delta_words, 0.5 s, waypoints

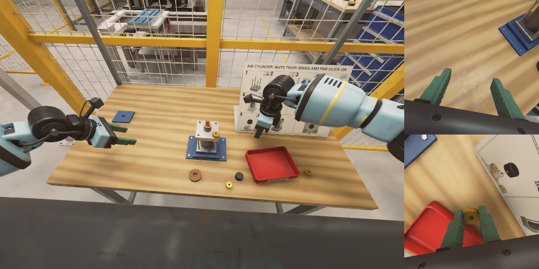R 232 481 391, 0 100 1, 44 -1 90, 24. L -272 432 337, 48 77 42, 66 0 -75, 64. Base. Camera 557, 0 78 62, 100 0 0

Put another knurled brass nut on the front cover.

R left 88 up 70 away 3 ccw 47 close 23 L right 0
